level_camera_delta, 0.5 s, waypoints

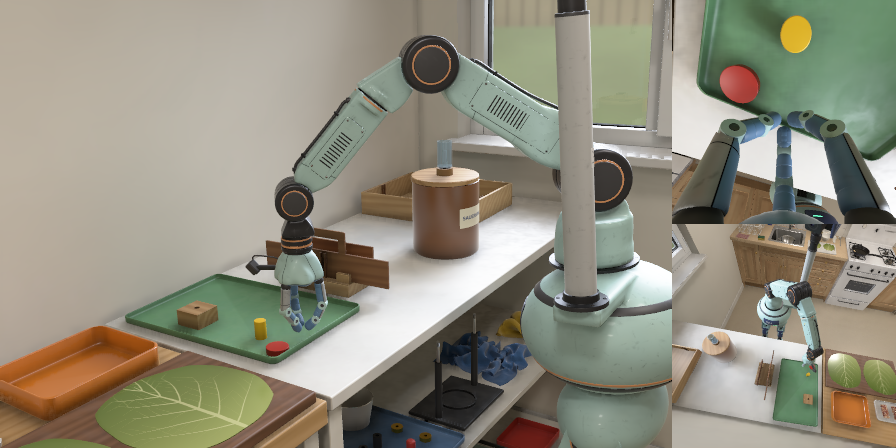R -96 624 1431, 0 100 0, 61 0 79, 10, tips 0 -13 147, 11 7 147, -11 6 147. Base. Camera 666, -1 29 96, 100 5 0

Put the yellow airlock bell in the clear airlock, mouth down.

R499495501500500500528t500486499i512506499m488507499 B500500500
